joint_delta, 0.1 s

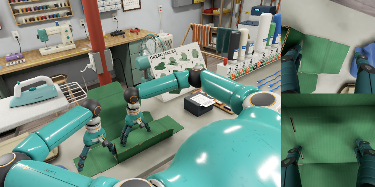R joints 106 43 -78 89 87 -83 -17, 532 -46 16, 3 0 -100, 5 100 1, 126, tips 0 -75 145, 12 74 146, -12 74 147. L joints 101 61 -70 107 89 -95 -15, 486 175 60, -2 12 -99, -11 99 12, 126, tips 0 75 145, 12 -73 147, -12 -74 147. Torso joints 396. Base. Camera -115 323 674, 73 -47 -49, -59 -80 -9

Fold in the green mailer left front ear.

R491501497500495511494490t500510503i500492503m500499500 L507477498479489499428500t500500500i500495498m500500499
